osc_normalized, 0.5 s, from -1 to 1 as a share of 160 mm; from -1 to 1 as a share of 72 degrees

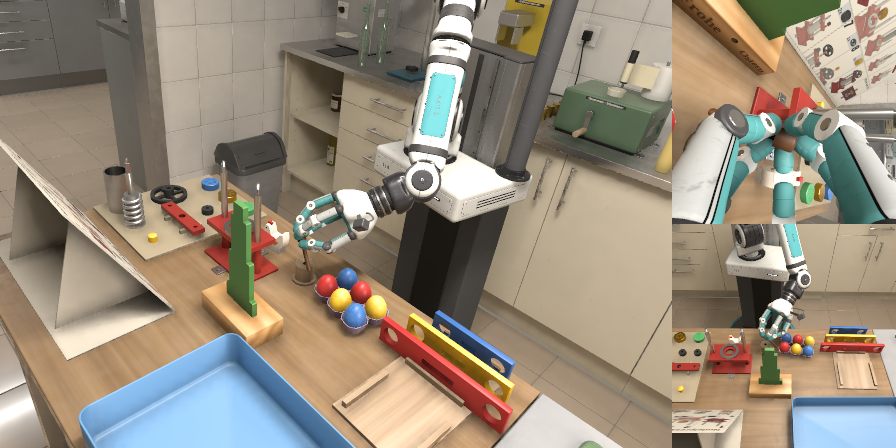R 571 187 117, 79 -38 -48, -28 -92 26, 16, tips 0 -17 146, 14 -5 147, 9 13 146, -9 12 146, -16 -5 146. Base. Camera 1022 882 657, -52 -68 -52, -83 56 9

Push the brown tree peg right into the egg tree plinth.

[0.085, 0.048, -0.092, 0.321, 0.019, -0.355, 0.99, 0.000, 0.000, 0.000, 0.007, 0.007, 0.002, 0.000, 0.000, 0.000, 0.000, 0.000, 0.000, 0.000, 0.000, 0.000, 0.000, 0.000, 0.000]
